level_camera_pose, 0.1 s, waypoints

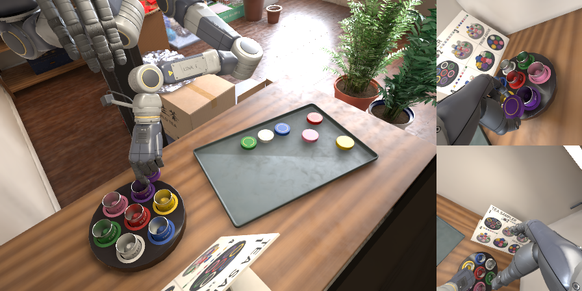R -174 155 363, 0 100 0, 49 0 -87, 96, tips 15 -12 123, 21 106 124, 4 106 125, -13 107 122, -28 104 102. L -222 530 418, 0 100 -2, 9 2 100, 30, tips 15 -15 124, 15 -76 125, 6 -44 63, -10 -42 56, -22 -41 51. Base. Camera 624, -5 73 69, 100 8 0
R456539341500600500549500413096t500500500i500500500m500500500r500500500l500500500 L445633354500600498509502600030t500500500i500500500m500500500r500500500l500500500 B500500500

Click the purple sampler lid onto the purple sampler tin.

R457539341500600500549500413096 L437635349500600497515503599015t501482497i502517496r500498499
